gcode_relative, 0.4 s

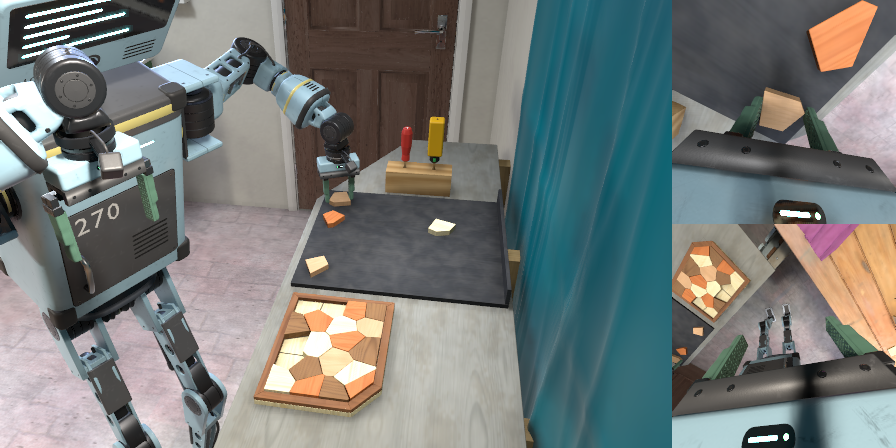R 399 -167 447, 0 0 -100, 0 -100 0, 110. L 142 616 36, 0 0 -100, -63 -78 0, 58. Base. Camera 1050 -467 877, -54 63 -55, 77 63 -3

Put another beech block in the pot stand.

T2 G91 G1 X12.3 Y-14.8 Z41.6 A0.1 B0.0 C3.0 S53.2
